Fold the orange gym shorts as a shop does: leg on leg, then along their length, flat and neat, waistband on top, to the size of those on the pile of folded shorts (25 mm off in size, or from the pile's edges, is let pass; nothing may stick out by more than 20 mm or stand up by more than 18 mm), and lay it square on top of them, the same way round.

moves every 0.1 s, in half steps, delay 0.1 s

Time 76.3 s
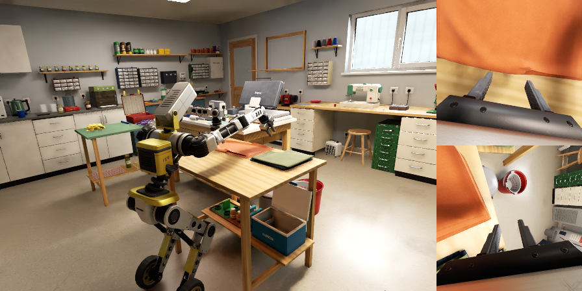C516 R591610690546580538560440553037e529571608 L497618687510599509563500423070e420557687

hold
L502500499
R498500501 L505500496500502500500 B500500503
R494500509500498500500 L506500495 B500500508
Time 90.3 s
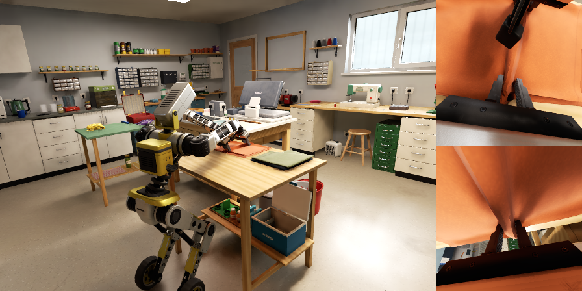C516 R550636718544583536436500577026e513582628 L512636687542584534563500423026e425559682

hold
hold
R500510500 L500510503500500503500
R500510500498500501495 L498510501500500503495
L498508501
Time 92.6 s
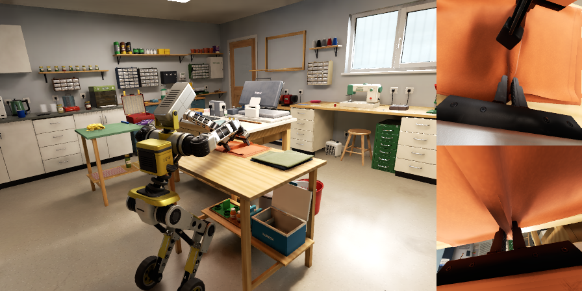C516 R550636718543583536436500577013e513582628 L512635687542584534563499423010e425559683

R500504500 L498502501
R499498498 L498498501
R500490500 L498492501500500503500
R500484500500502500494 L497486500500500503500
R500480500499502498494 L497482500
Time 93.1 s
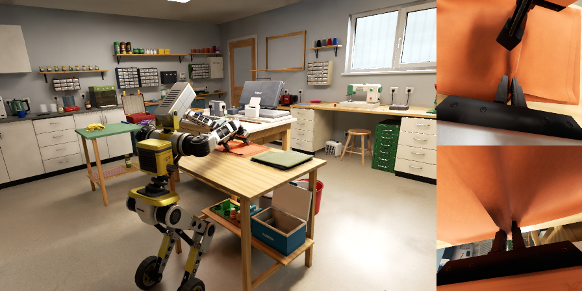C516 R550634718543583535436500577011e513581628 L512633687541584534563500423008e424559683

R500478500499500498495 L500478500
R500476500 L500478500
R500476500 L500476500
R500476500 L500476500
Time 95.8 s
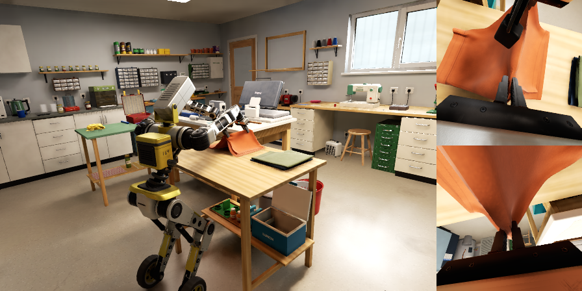C516 R550608718543583534437500578011e511562628 L512607687540585534563501423008e421540681

R500456500e500456500 L500454500e497456500
R500456500e500456500 L500456500e497456500
R500456500e500456500 L500456500e497456500
R498458501e500458500 L499458498e500458500
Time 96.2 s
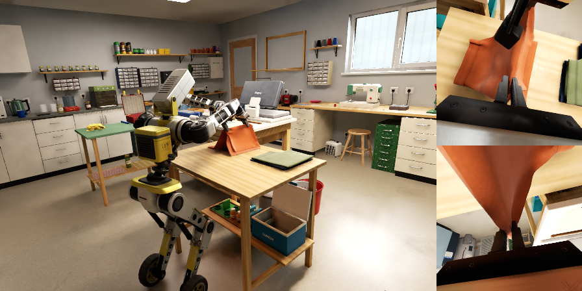C516 R550597718543583534437500578011e510552628 L512596687540585534563501423008e421531681

R498460501e500458500 L500458500e500458500
R500458500e500458500 L500458500e500458500
R500456500e502458499 L500458500e498458501
R500456500e502456499 L499456498e500456500
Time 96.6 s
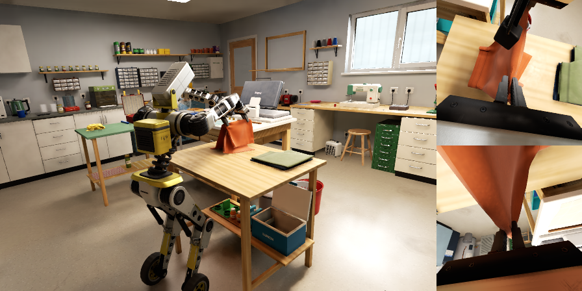C516 R550588718543583534437500578011e510543628 L512587687540585534563501423008e421521681

R502456499e500454500 L499454498e497454500
R500456500e500456500 L500454500e499456498
R500458500e500458500 L500458500e500458500
R500458500e500458500 L500458500e500458500
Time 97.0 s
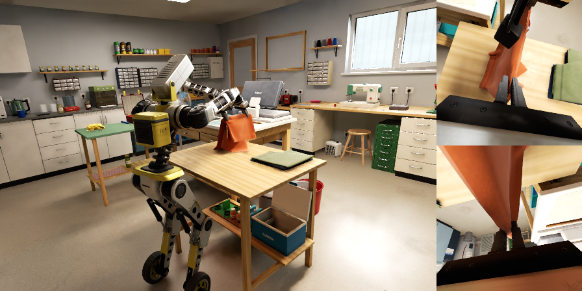C516 R550578718543583534437500578011e510533628 L512577687540585534563501423008e421512681

R500458500e502458499 L500458500e500458500
R500458500e502458499 L500456500e499456498
R500458500e500458500 L500456500e499456498
R500458500e500458500 L500458500e498458501
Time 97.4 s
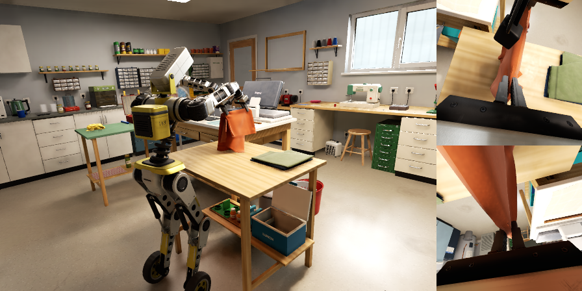C516 R550569718543583534437500578011e510524628 L512568687540585534563501423008e421502681

R500464500e502458499 L499464498e500460500
R500472500e503464498 L499472498e500464500
R500482500e503476498 L500482500e500476500
R500492500 L500492500e500490500
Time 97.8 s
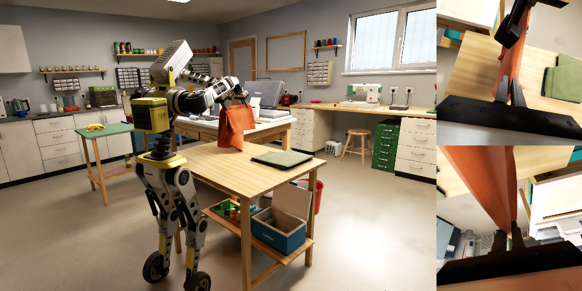C516 R550561718543583535437500578011e511516628 L512561687540585534563501423008e421495681

R500498500 Le497498500
hold
hold
hold
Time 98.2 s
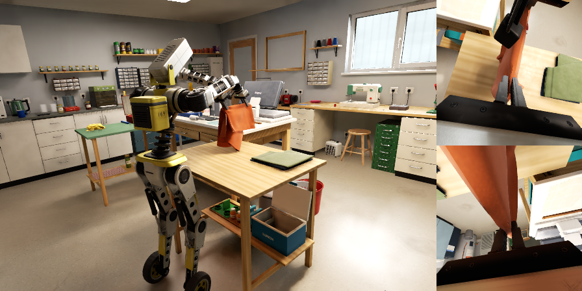C516 R550561718543583534437501578011e511516628 L512561687540585534563501423008e421495681

hold
hold
hold
hold
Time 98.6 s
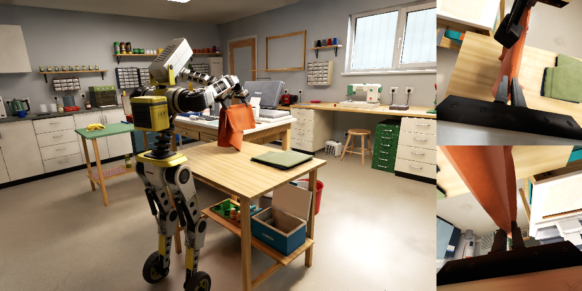C516 R550561718543583534437501578011e511516628 L512561687540585534563501423008e421495681

hold
hold
hold
hold
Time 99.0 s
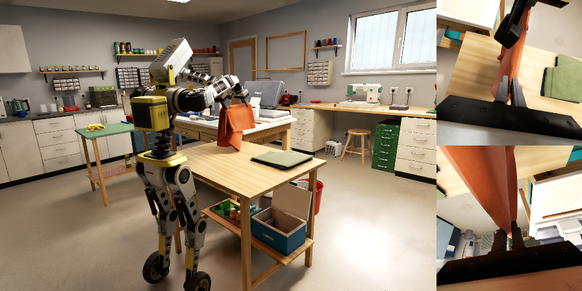C516 R550561718543583534437501578011e511516628 L512561687540585534563501423008e421495681

hold
hold
hold
hold
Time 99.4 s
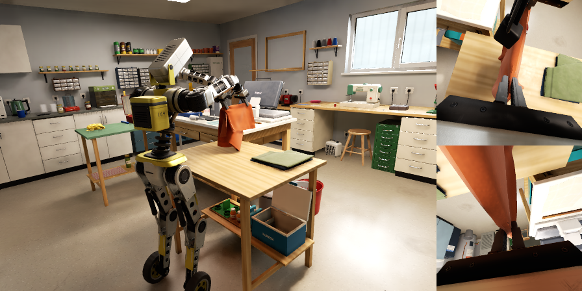C516 R550561718543583534437501578011e511516628 L512561687540585534563501423008e421495681

hold
hold
hold
hold
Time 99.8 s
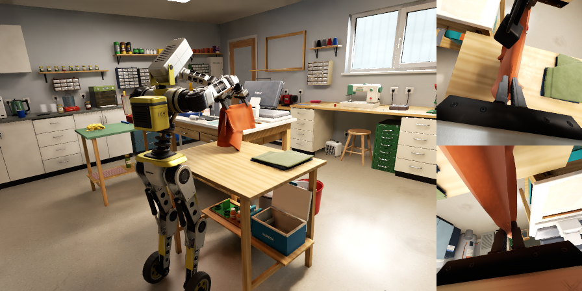C516 R550561718543583534437501578011e511516628 L512561687540585534563501423008e421495681

hold
hold
hold
hold
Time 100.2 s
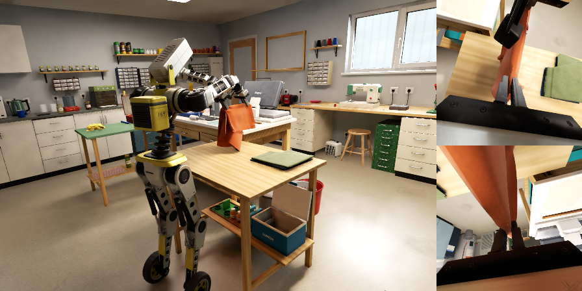C516 R550561718543583534437501578011e511516628 L512561687540585534563501423008e421495681

hold
hold
hold
hold
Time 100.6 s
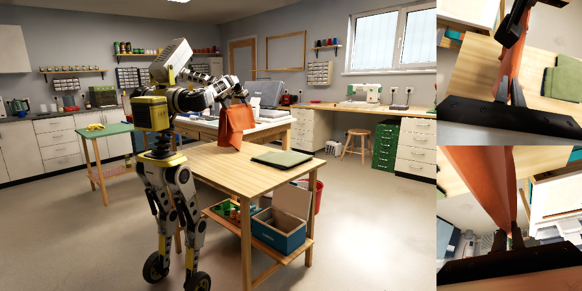C516 R550561718543583534437501578011e511516628 L512561687540585534563501423008e421495681

hold
hold
hold
hold
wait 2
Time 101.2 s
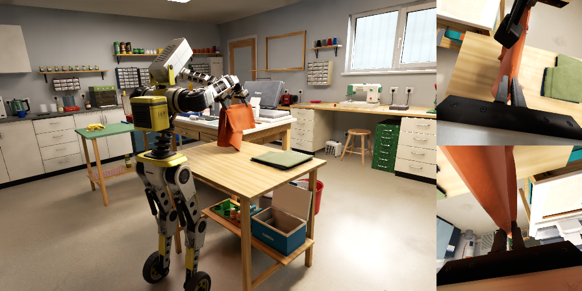C516 R550561718543583534437501578011e511516628 L512561687540585534563501423008e421495681

hold
hold
hold
hold
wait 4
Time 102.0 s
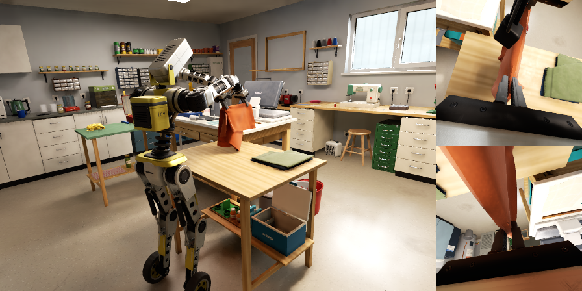C516 R550561718543583534437501578011e511516628 L512561687540585534563501423008e421495681

hold
hold
hold
hold
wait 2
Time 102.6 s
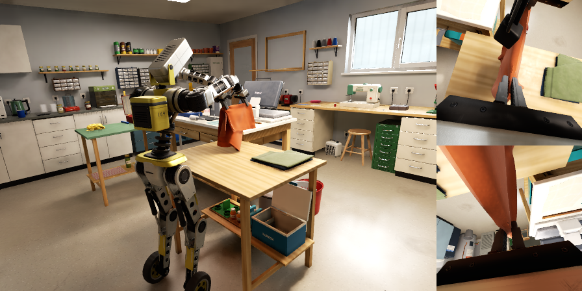C516 R550561718543583534437501578011e511516628 L512561687540585534563501423008e421495681

hold
hold
hold
hold
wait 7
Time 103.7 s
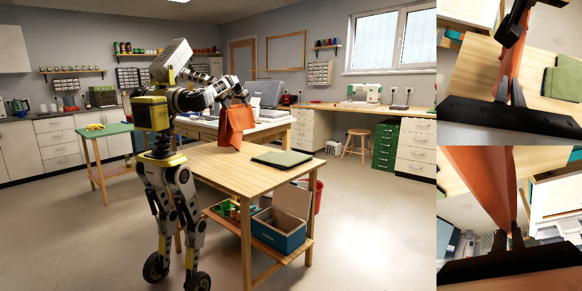C516 R550561718543583534437501578011e511516628 L512561687540585534563501423008e421495681

hold
hold
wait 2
R499500491500504500500 L493498497500506500500
R497500482500508500500 L487498495500510500500
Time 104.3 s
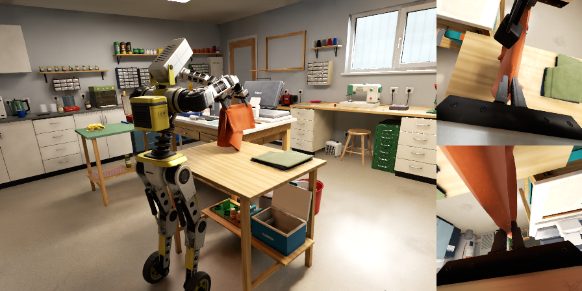C516 R550561718543583534438500578011e511516628 L512561687541585534563501422008e420495682

R497498475500512500500 L483498493500512500500
R496498473500514500500 L481498491500514500500
R496500471500516500500 L481498491500514500500
R495498469500516500500 L480500492500516500500
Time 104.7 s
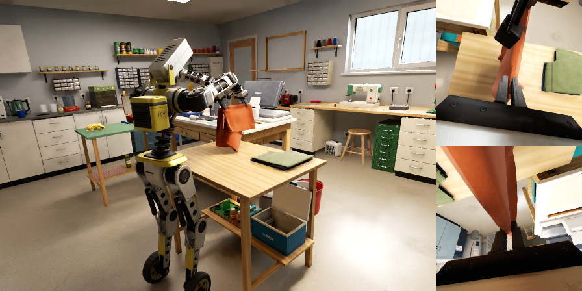C516 R549561712547583530445500584011e515511624 L508560685544585530555501416008e415494685

R496500466500516500500 L480500492500518500500
R493500466500518500500 L480500492500518500500
R492500464500520500500 L478500493500518500500
R491498463500520500500 L478498493500520500500
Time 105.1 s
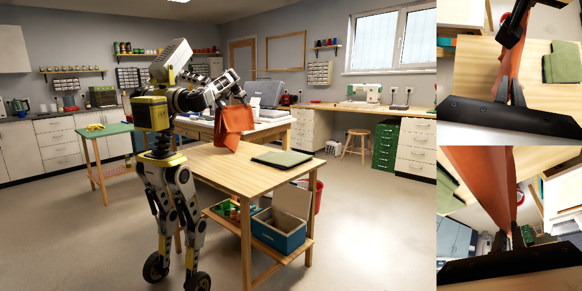C516 R548561705550583524457500590011e518507620 L503561684547585524543501410008e409494688

R491498460498520501500 L477498492498520501500e470500514
R491500460498520501500 L479500491498520501500
R490500458500522500500 L479500495500522500500
R490500458500522500500 L479500495500522500500
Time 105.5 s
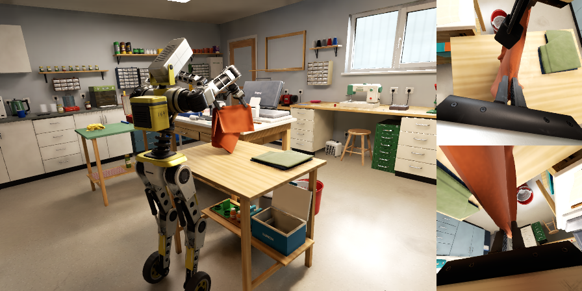C516 R546561696553583516471500596011e519502616 L499561682550585516529501404008e403495692

R489500457500522500500 L479498495500522500500
R489500457498522501500 L481498494500522500500
R487498458498524501500 L482498496500524500500
R485500459499524498500 L483500497500524500500
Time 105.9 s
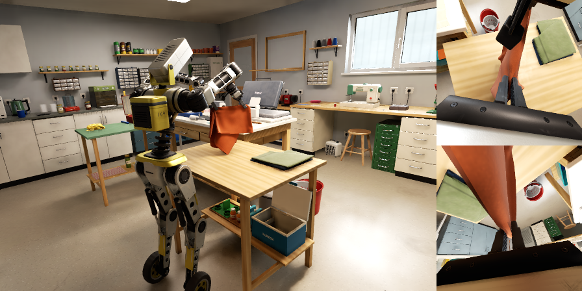C516 R543561687555583506488500599011e520499613 L494560681552585507512501401008e397499695

R485500459499524498500e510498486 L484500499500524500500
R485498459500524500500e512502486 L486498498500522500500
R485500459500522500500e506496488 L486500498500522500500
R484500460500522500500e503490490 L487498499500524500500
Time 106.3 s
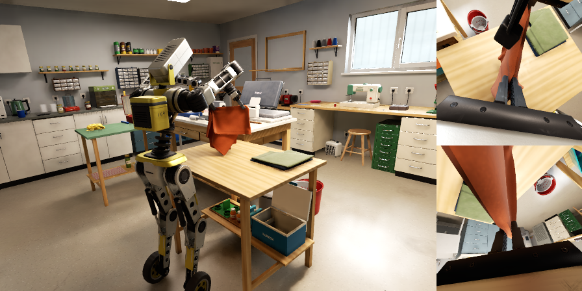C516 R540561677556583496507500600011e522498610 L491560681553585498494501400008e392503698

R485500462498522501500e501490492 L488498501500524500500
R486500463498522501500 L491500501500522500500
R484500464500522500500 L493500500500520500500
R484498467500522500500 L494498502500520500500
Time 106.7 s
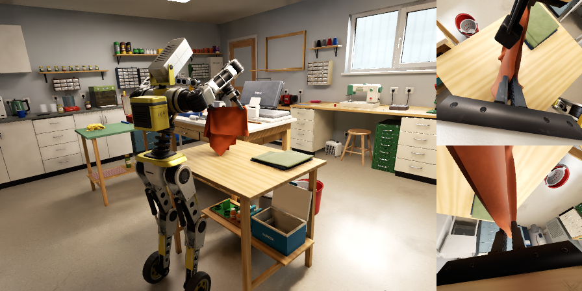C516 R537561669554583487523500597011e522496608 L489561681551585489476501403008e390507700

R484500470500522500500 L494500502500522500500
R485500472500520500500 L497500502500520500500
R486500473498518501500 L498498504498518501500
R487500475500518500500 L500498503499518498500e504508502
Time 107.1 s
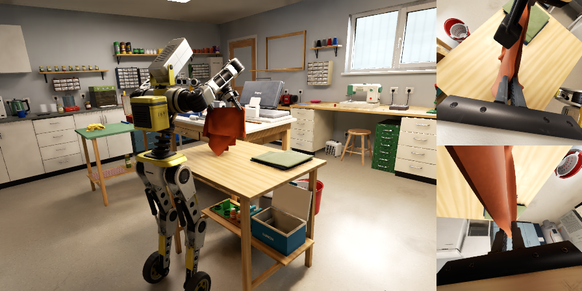C516 R533561662551583479538500592011e523495607 L488561681549585481462501408008e389511702

R487500478500518500500 L500500503499518498500
R488498479500516500500 L501498504500516500500
R489498481500514500500 L501498504500514500500
R491500484500514500500 L502500506500514500500
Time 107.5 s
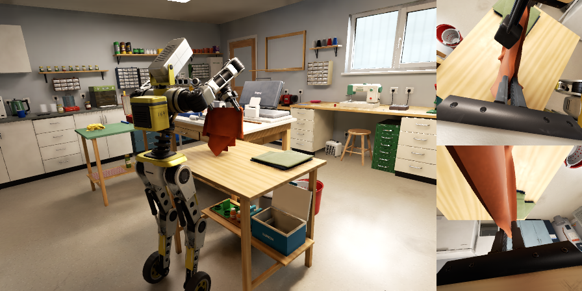C516 R530561657548583472550500587011e523495606 L488560682546585474450501413008e391513702

R491500487498514501500 L503500505500514500500
R492500489498512501500 L502500503500510500500
L501498502500506500500
hold
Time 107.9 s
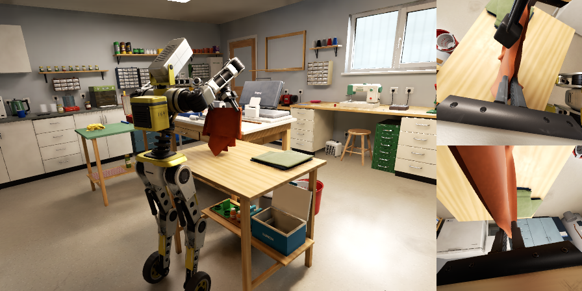C516 R529561655545583467558501582011e523495606 L488561683544585470443501418008e392515702

hold
L498500501
hold
hold
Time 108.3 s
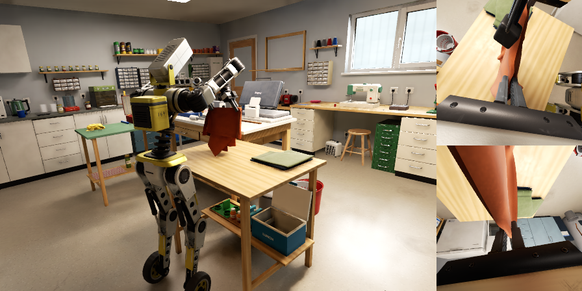C516 R529561655545583467558501582011e523495606 L488560683543585470442501418008e392515702

hold
hold
hold
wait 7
R497502502502500503500 L498494501502500503500
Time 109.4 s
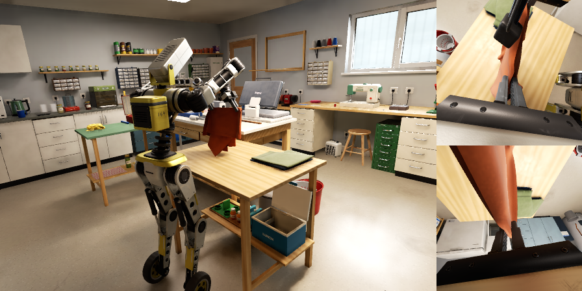C516 R529561655545583467558501582011e523495606 L488561683543585470442501418008e392515702

R495504503505500507500 L497488502505500507500
R494504502506500508500 L495484503506500508500
R494504502507500510500 L495484503507500510500
R493504505507500510500 L495484503508500511500
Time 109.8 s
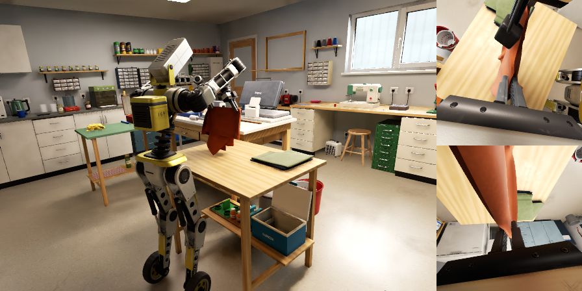C516 R527562655540587471558501582011e525495604 L487558684538589474442501418008e394511701

R492506506508500511500 L495482503508500511500
R492506506508500511500 L493480505508500511500
R492506506509500513500 L493478505509500513500
R489506508509500513500 L495478503509500513500
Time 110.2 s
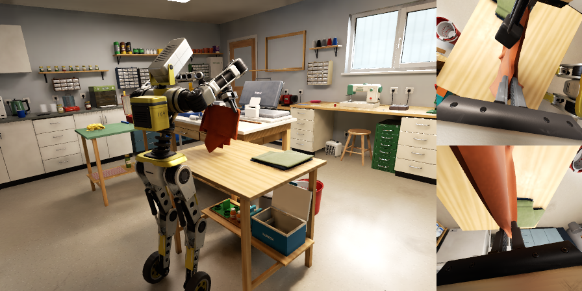C516 R526563657532592477558501582011e527497602 L486554685530593480442501418008e398507699

R489506508510500515500 L494478502509500513500e519470482
R489506508510500515500 L492476503510500515500
R487506506510500515500 L493474505512500516500
R486506508510500515500 L495476503512500516500
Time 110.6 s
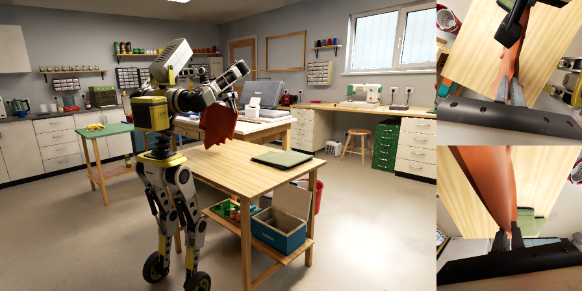C516 R523565659521596484558501582011e530499599 L485548686519597487443501418008e402501695

R485506510512500516500 L495476503510500515500
R485506510512500516500e511504487 L495474503510500515500
R484506512512500516500 L497474502512502516500
R484504512512500516500 L497474502512502516500
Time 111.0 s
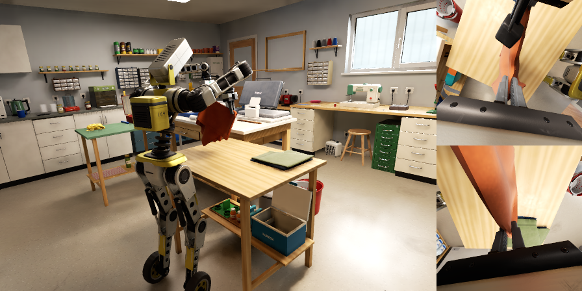C516 R520566661509599493558501582011e533500596 L484543686507600495442500419008e408496690

R484504512512500516500 L497474502512500516500
R484502512510500515500 L497474502512500516500
R484502512510500515500 L498474501512500516500
R482504513512500516500 L498476501510500515500
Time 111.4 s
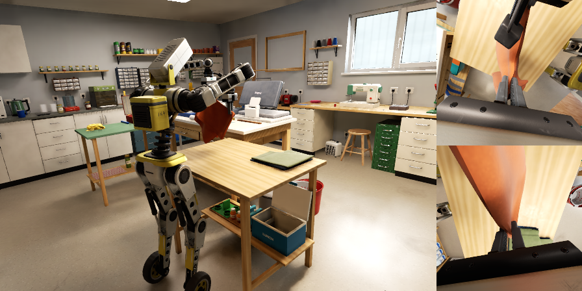C516 R516567664497600501557501582011e535503594 L483538687495600504442500419008e415493685

R482502513510500515500 L498478501510500515500
R484502512510500515500 L498478501510500515500
R484500512510500515500 L499478498510500515500
R484500512509500513500 L500478500512500513500
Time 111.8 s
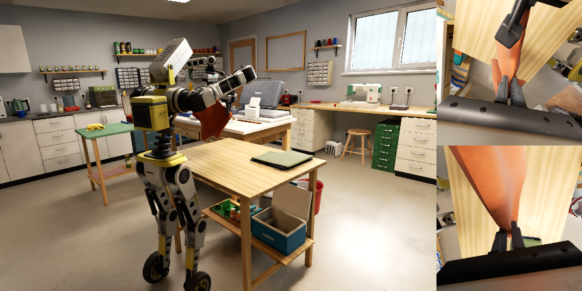C516 R512567666486599509557501582011e537506592 L483533687484598511442500418008e421491679

R484500512509500513500 L500480500511500512500
R485500510509500513500 L500482500509500513500
R487498509508500511500 L500482500509500513500
R486498508507500510500 L502482499508500511500
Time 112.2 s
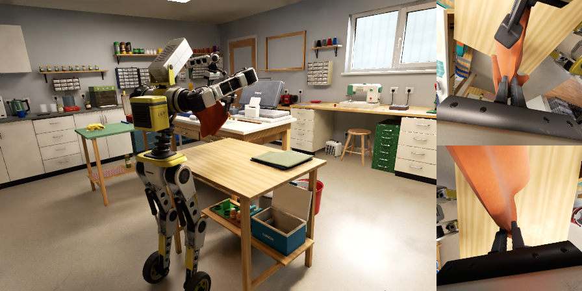C516 R509567669477596515557501582011e539509590 L483529687475595518442500418008e426491673

R486498508507500510500 L499484498507500510500e519494472
R489500508507500510500 L499488498506500508500e517490468
R490500507506500508500 L500490500506500508500e515490470
L502492499e510494480
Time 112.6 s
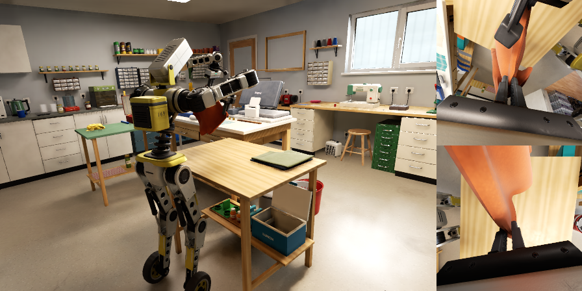C516 R506567670470593520557501582011e540511590 L483526687469592523442500418008e430489667

hold
hold
hold
hold
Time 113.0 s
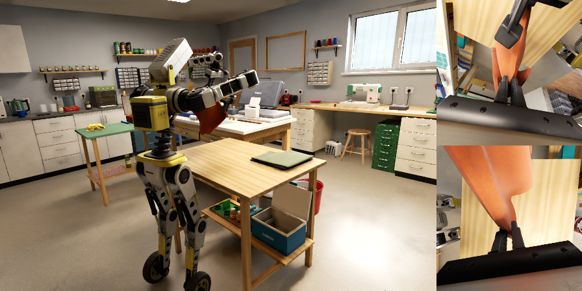C516 R506567671470593520557501582011e540511590 L483526687468592523442500418008e430489666

hold
hold
hold
hold
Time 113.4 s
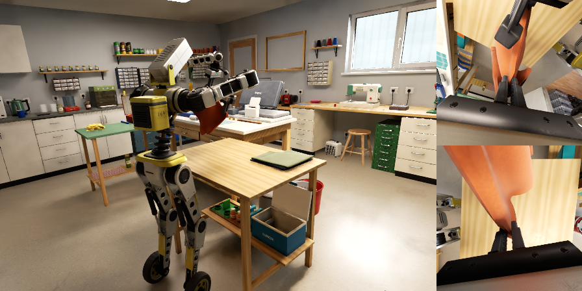C516 R506567671470593520557501582011e540511590 L483526687468592523442500418008e430489666

hold
hold
hold
hold
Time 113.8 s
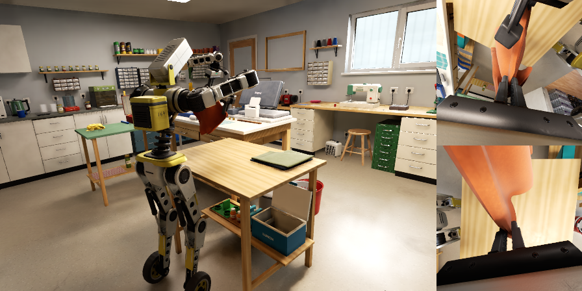C516 R506567671470593520557501582011e540511590 L483526687468592523442500418008e430489666

hold
hold
hold
hold
hold
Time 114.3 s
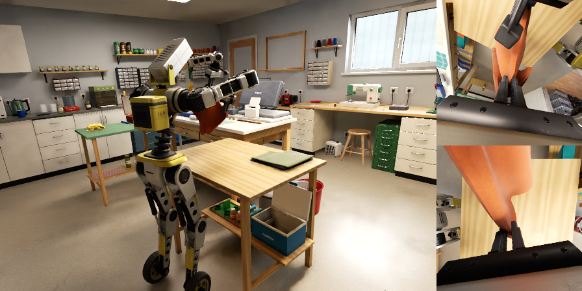C516 R506567671470593520557501582011e540511590 L483526687468592523442500418008e430489666

hold
hold
hold
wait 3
R498500501500500500510
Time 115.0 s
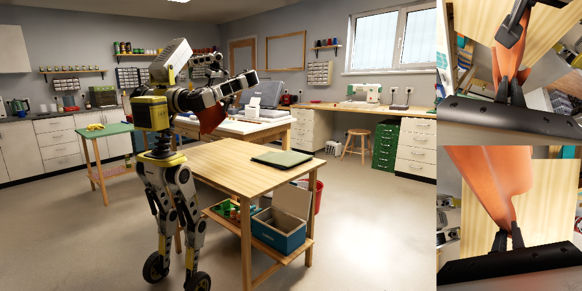C516 R506567671470593520557501582011e540511590 L483526687468592523442500418008e430489666

R498500501500500500515
R497502502
R495504503500500500508
R495504503
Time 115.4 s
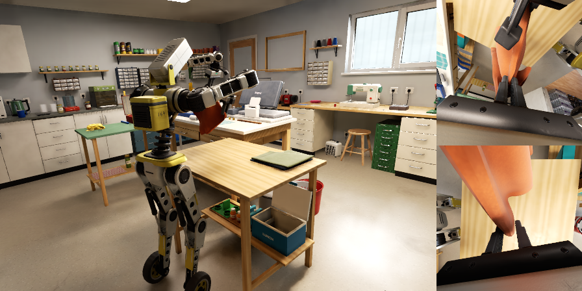C516 R505567671470593520557501582034e540511590 L483526687468592523442500418008e430489666

R495504503500500500508
R493506505
R492506506500500500504
R491506504
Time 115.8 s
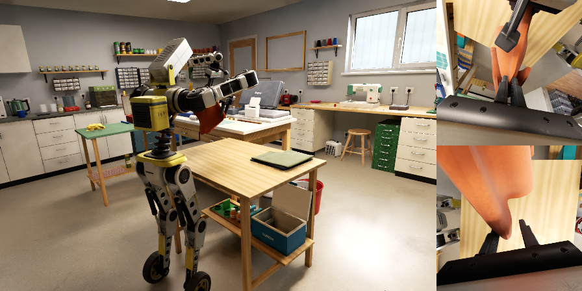C516 R504568672470593520557501582046e539511592 L483526687468592523442500418008e430489666

R492506503
R493506505
R493504505
R497502502
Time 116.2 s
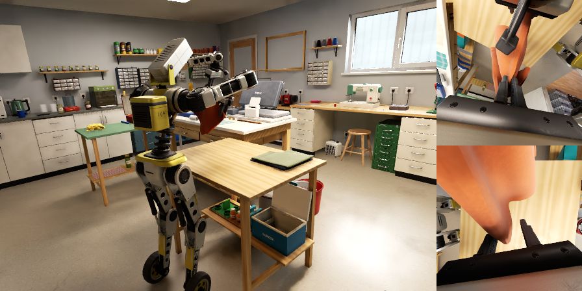C516 R502570673470593520557501582046e539512593 L483526687468592523442500418008e430489666

hold
hold
hold
R500500500
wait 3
R494502502501500502503
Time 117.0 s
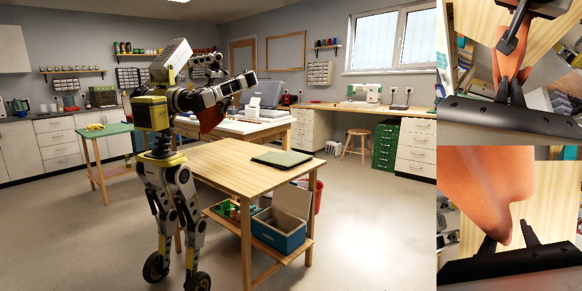C516 R502570673470593520557501582046e539512593 L483526687468592523442500418008e430489666

R491504504502500503504
R487506506503500505500
R485506506503500505500
R483506507503500505500
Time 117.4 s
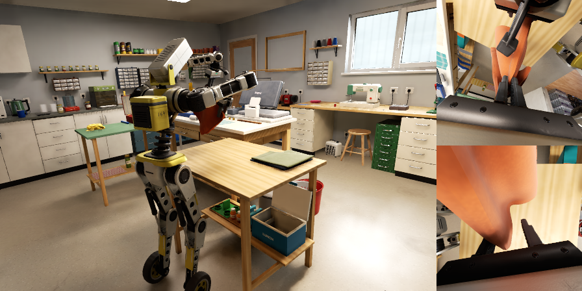C516 R500571674467592522557501582050e539513594 L483526687468592523442500418008e430489666

R483506507505500504505
R481506508505500504500e498500504
R481506508505500507503e498500504
R480504510505500507500
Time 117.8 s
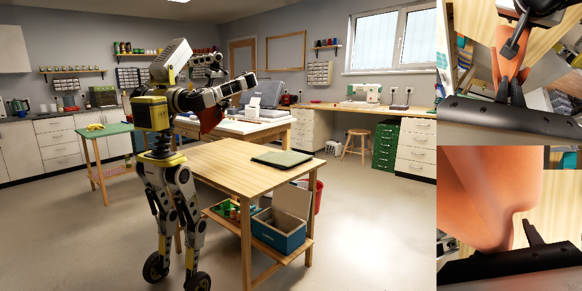C516 R496572676464590525557500582058e539514595 L483526687468592523442500418008e430489666

R477504509505500507500
R475506510505500507500
R478506511506500508500
R483502510506500508500
